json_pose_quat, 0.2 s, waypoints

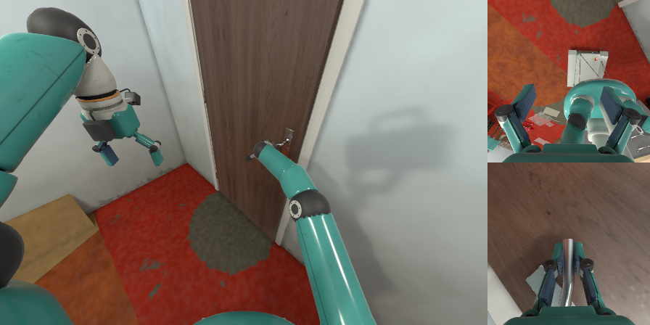R 833 -131 957, 81 -25 -53, 58 48 66, 15. L 439 254 1198, 0 0 -100, 0 -100 0, 96. Camera 146 0 1452, 76 0 -65, 0 -100 0
{"right": {"position": [0.833, -0.131, 0.957], "rotation": [0.464, 0.491, 0.724, 0.143], "gripper": 0.015}, "left": {"position": [0.439, 0.254, 1.198], "rotation": [0.000, 1.000, 0.000, -0.001], "gripper": 0.096}}

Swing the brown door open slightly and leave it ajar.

{"right": {"position": [0.820, -0.110, 0.963], "rotation": [0.473, 0.512, 0.696, 0.171], "gripper": 0.000}, "left": {"position": [0.439, 0.254, 1.199], "rotation": [0.000, 1.000, 0.000, 0.000]}}
